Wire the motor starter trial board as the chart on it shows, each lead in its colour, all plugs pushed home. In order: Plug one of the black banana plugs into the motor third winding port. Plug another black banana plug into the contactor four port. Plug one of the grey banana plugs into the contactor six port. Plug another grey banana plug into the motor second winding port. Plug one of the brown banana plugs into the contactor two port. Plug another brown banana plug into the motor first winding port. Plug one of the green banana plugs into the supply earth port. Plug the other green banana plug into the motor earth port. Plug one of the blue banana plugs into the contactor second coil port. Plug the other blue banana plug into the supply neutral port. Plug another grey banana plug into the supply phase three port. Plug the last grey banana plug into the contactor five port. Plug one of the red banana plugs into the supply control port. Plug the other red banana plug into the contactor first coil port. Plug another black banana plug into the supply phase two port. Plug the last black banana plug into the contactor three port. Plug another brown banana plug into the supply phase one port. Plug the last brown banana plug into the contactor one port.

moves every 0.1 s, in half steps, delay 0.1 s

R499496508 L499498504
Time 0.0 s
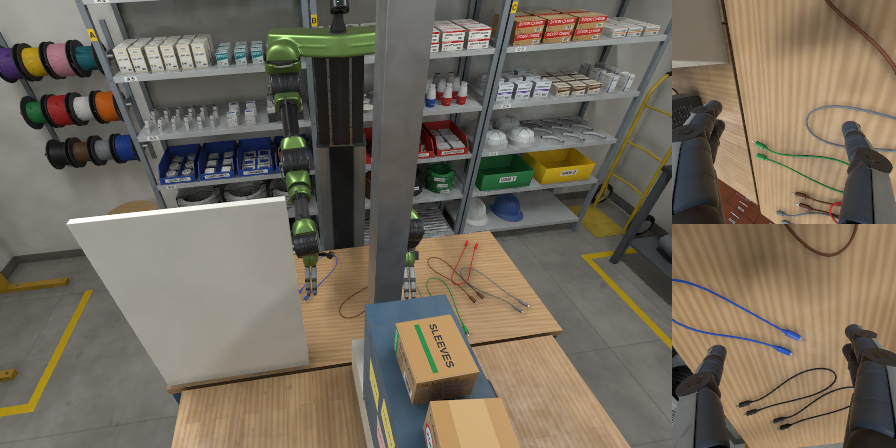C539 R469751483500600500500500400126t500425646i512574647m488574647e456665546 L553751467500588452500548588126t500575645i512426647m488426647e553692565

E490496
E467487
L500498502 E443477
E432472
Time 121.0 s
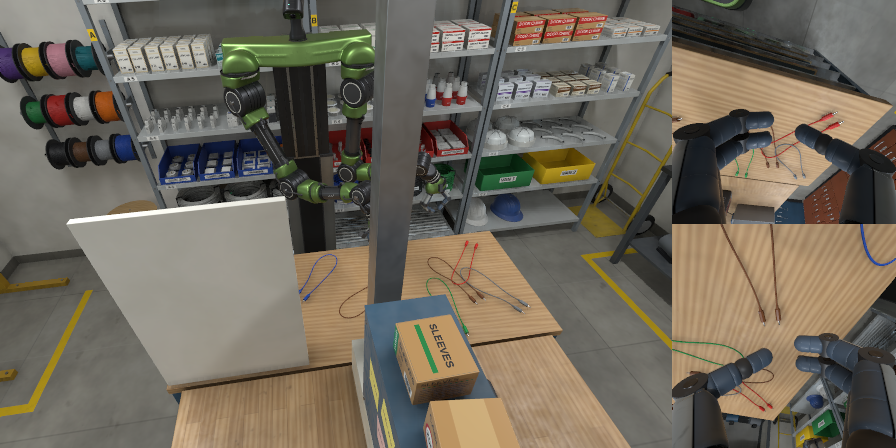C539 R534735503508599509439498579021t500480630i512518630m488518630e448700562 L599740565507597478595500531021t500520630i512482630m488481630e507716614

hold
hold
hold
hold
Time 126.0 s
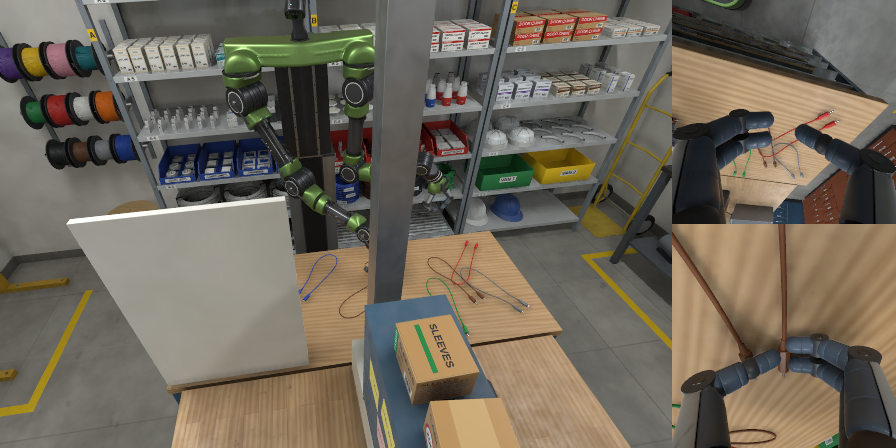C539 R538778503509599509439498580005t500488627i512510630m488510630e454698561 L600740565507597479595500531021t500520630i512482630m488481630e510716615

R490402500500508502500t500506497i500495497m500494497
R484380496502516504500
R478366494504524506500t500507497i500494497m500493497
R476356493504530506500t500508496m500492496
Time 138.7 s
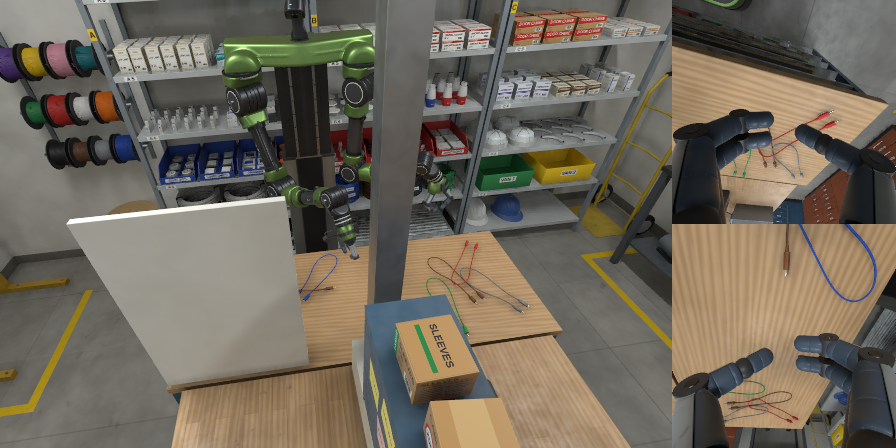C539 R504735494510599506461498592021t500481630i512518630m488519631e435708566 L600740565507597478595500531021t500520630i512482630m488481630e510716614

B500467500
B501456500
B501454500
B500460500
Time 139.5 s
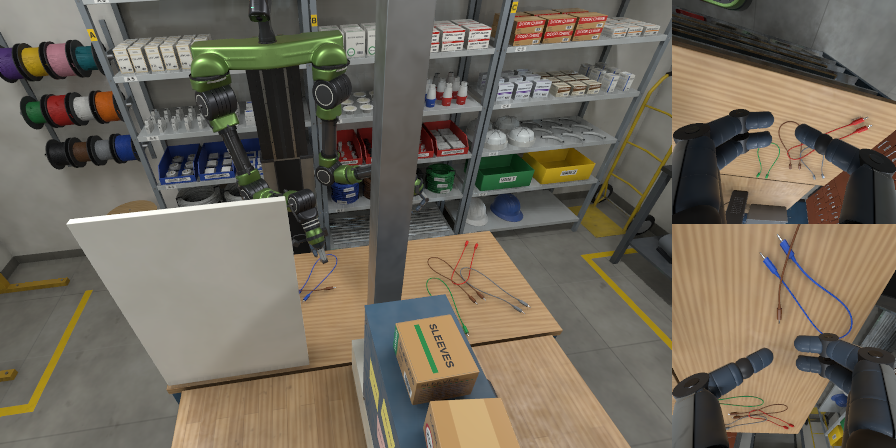C539 R478735489511599507461498592021t500481630i512518630m488519631e412708562 L574739561508597479595499531021t500520630i512482630m488481630e487716611

hold
hold
hold
hold
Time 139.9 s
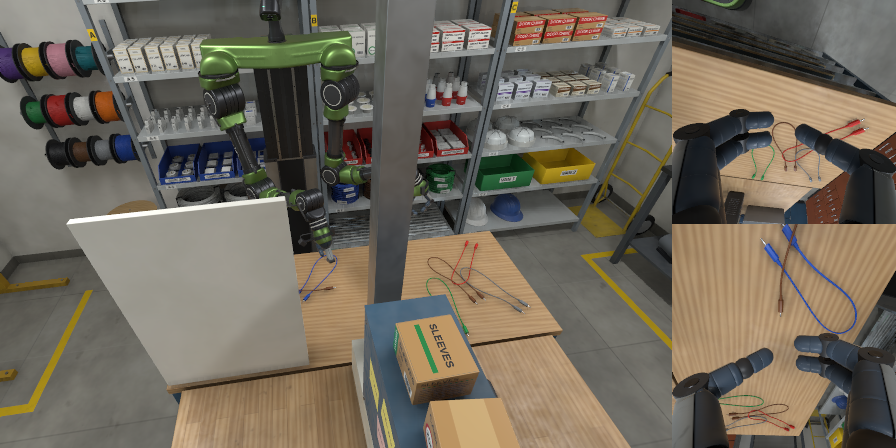C539 R483735490510599506461498592021t500481630i512518630m488519631e412708562 L579741562507597478595501531021t500520630i512482630m488481630e487716611

hold
hold
hold
hold
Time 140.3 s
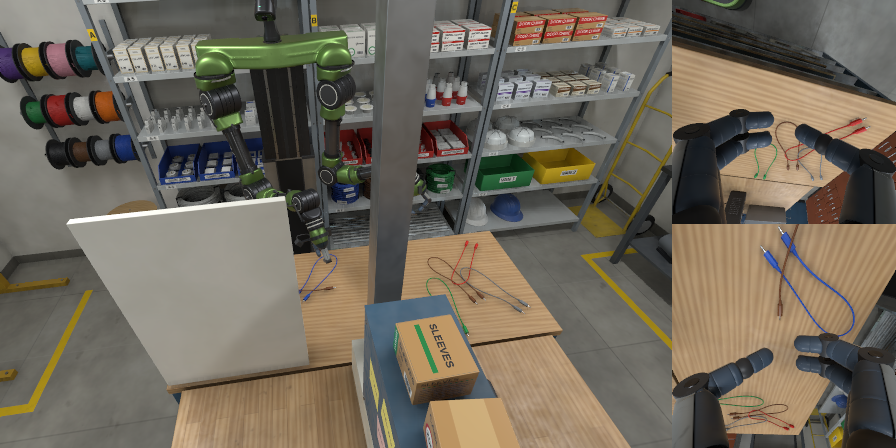C539 R480735490511599506461498592021t500481630i512518630m488519631e412708562 L577740562507597479595500531021t500520630i512482630m488481630e487716611

hold
hold
R496512502500502500500
R500530500500504500500
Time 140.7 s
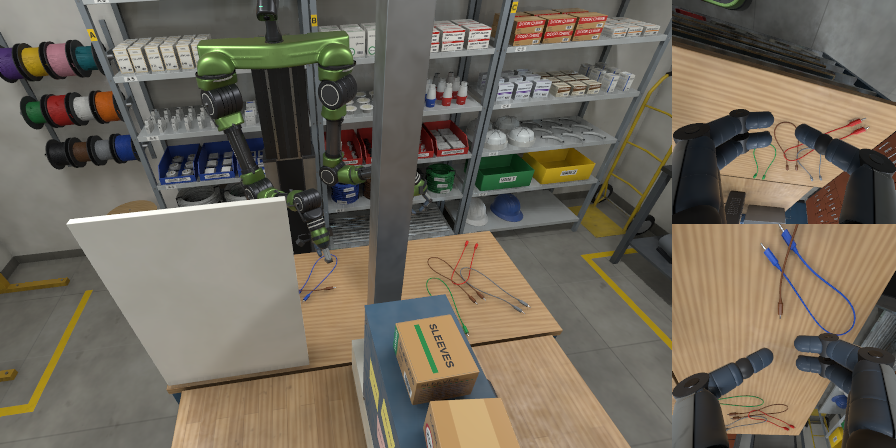C539 R481735490510599506461498592021t500481630i512518630m488519631e412708562 L577740562507597478595500531021t500520630i512482630m488481630e487716611

R502560500500508500500
R502584498500512500500
R500600500500514498500
R500602500498512498500
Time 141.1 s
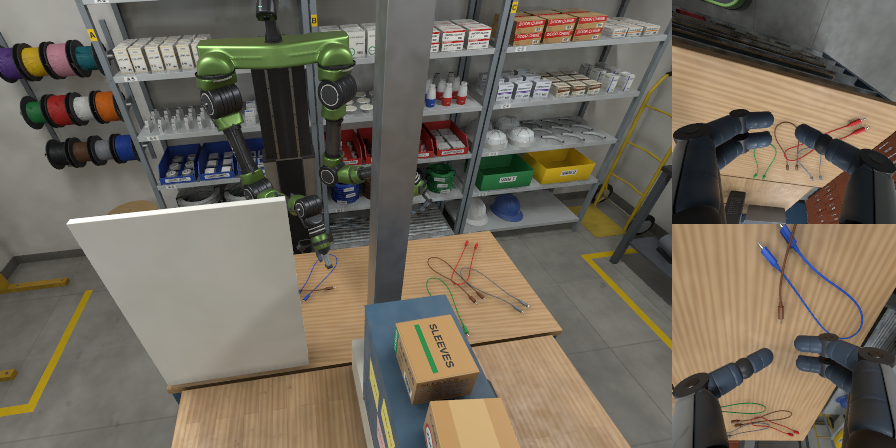C539 R481744489510599506465498594021t500481630i512518630m488519631e411709563 L577740562507597478595500531021t500520630i512482630m488481630e487716611

R498584500498510498500
R498562500
R500534500
R500516502
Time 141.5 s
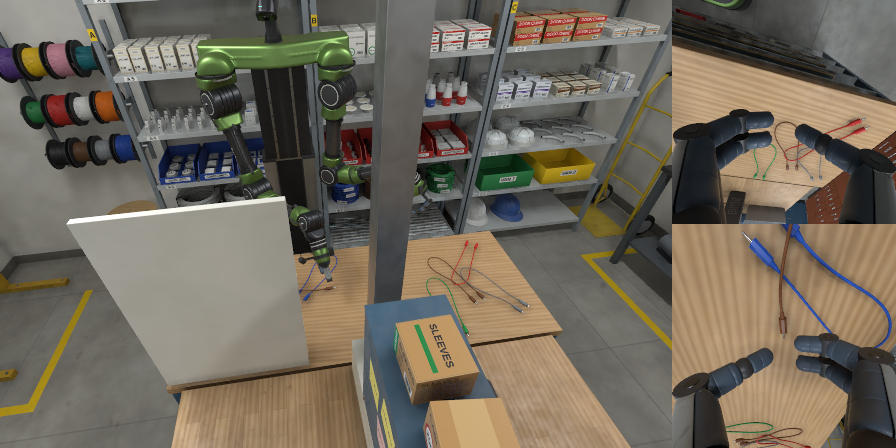C539 R481759489511599505471498596021t500481630i512518630m488519631e410710565 L577740562507597478595500531021t500520630i512482630m488481630e487716611

hold
hold
hold
R496514500500502500500
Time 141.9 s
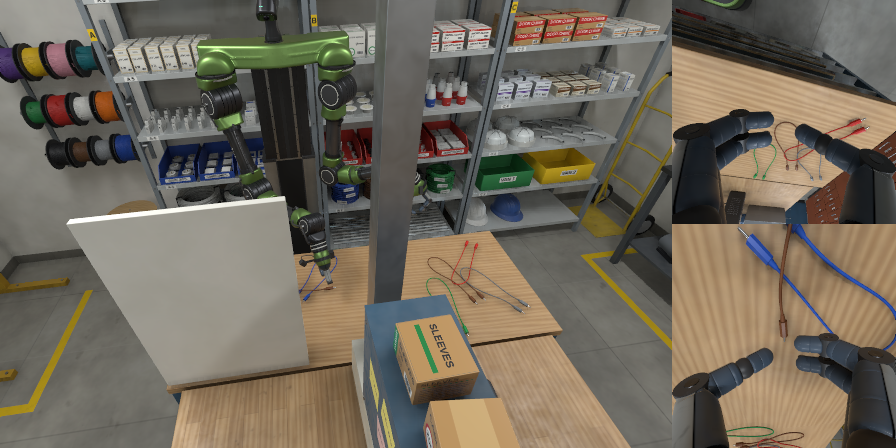C539 R482761489511599505471498596021t500481630i512518630m488519631e410710565 L577740562507597478595500531021t500520630i512482630m488481630e487716611

R498530500
R498552500
R498566502500502500500
R498566502
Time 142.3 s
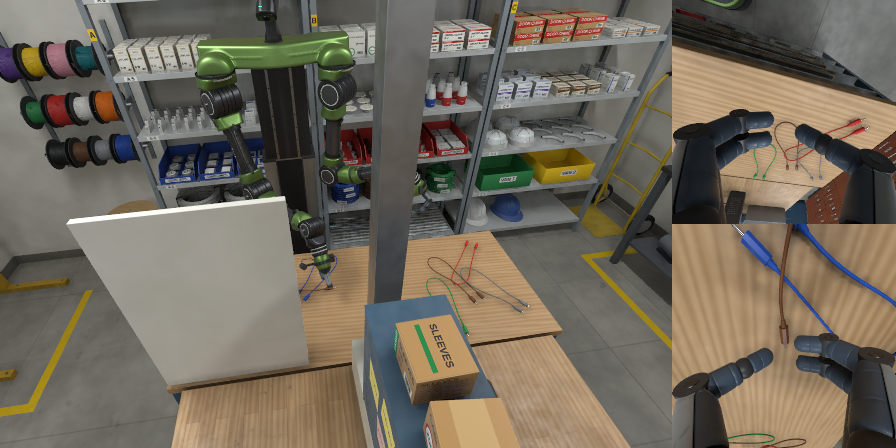C539 R482767489511599505472498596021t500481630i512518630m488519631e410710565 L577740562507597478595500531021t500520630i512482630m488481630e487716611

R498558502
R498544502
R498534502
R498522502
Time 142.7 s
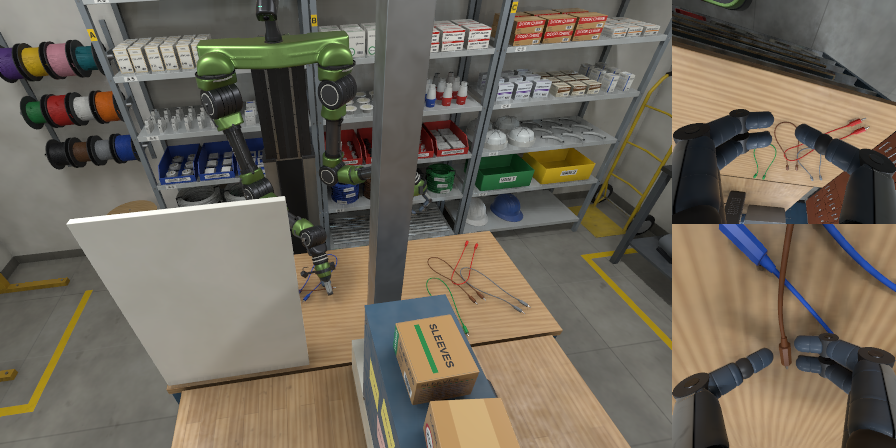C539 R482776489511599505472498596021t500481630i512518630m488519631e411709564 L577740562507597478595500531021t500520630i512482630m488481630e487716611

R498514502
Rt500499500
R496508504
R496508504t500498501
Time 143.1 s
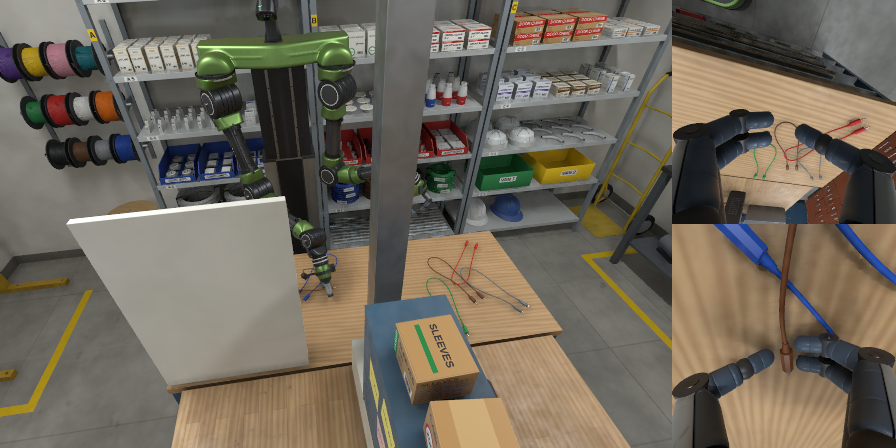C539 R482778489511599505472499596020t500482628i512518630m488519631e411709564 L577740562507597478595500531021t500520630i512482630m488481630e487716611

hold
Rt500498502i500501501
hold
R496508504t500503502i500496501m500495500
R496510504t500503501
R496512504t500504501i500496500m500495500
Rt500504501i500495500m500495500
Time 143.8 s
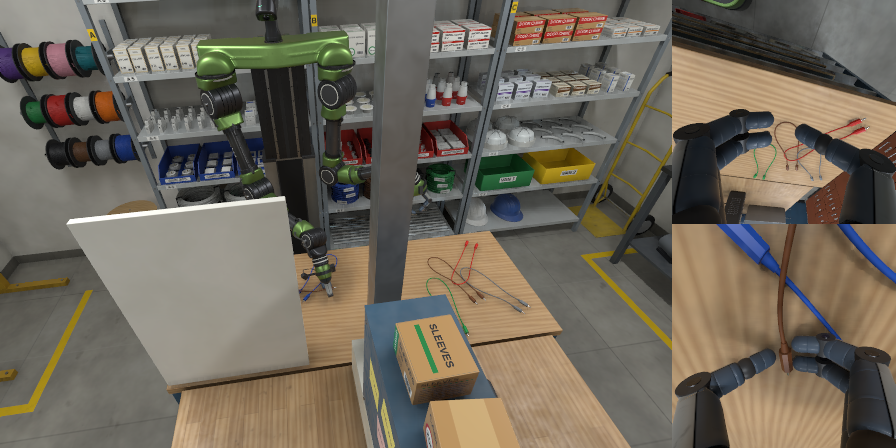C539 R482778488511599504472499596015t500483629i512516630m488516631e411709564 L577740562507597478595500531021t500520630i512482630m488481630e487716611

Rt500504501m500495500
Rt500503501i500496501m500499500
Rt500499502i500501501
Rt500503499i500498499m500496498
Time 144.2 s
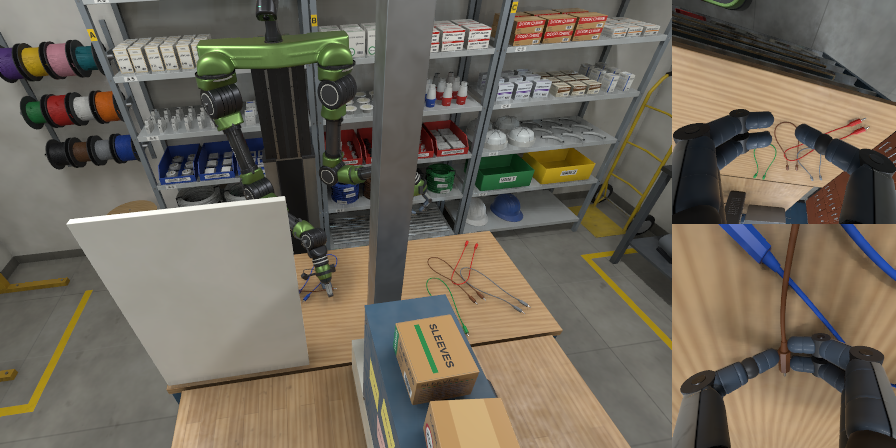C539 R482778488512599504472499596008t500487628i512512630m488513631e411709564 L577740562507597478595500531021t500520630i512482630m488481630e487716611

Rt500507496i500495498m500492496
Rt500510493i500492496m500490494
Rt500509495m500491495
Rt500509495
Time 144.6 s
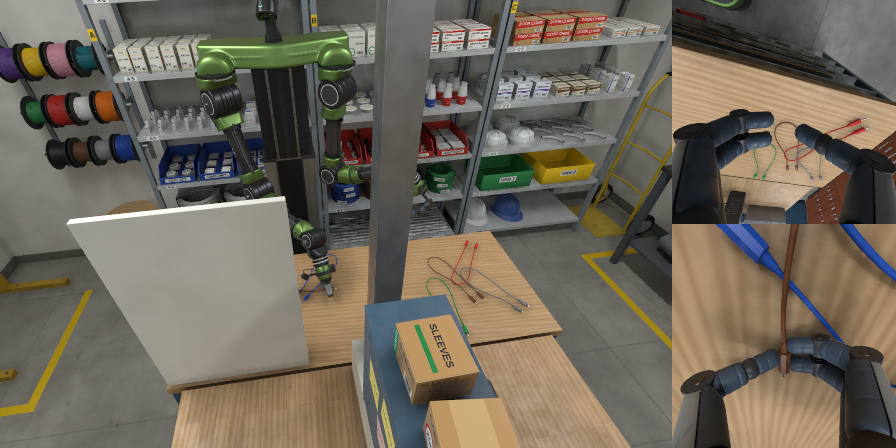C539 R482779488511599505472499596005t500488627i512511628m488511630e411709564 L577740562507597478595500531021t500520630i512482630m488481630e487716611

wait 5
R494504504
R494498504
R496482504
R494464504500502500500
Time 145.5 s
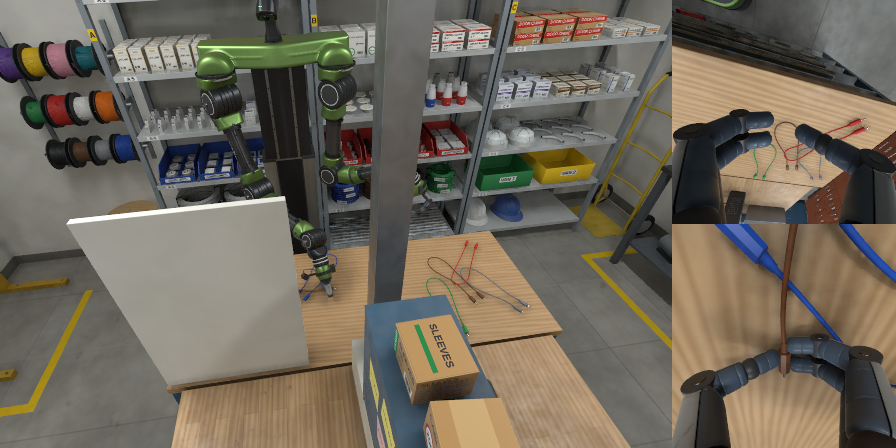C539 R482779488511599505472498596005t500488626i512510628m488511630e411709564 L577740562507597478595500531021t500520630i512482630m488481630e487716611

R488440498500504500500
R474422495498508502500t500507496i500494497m500492496
R452412483498518506500t500505498i500496498m500494497
R427406474496528508500t500506497i500495498m500493497
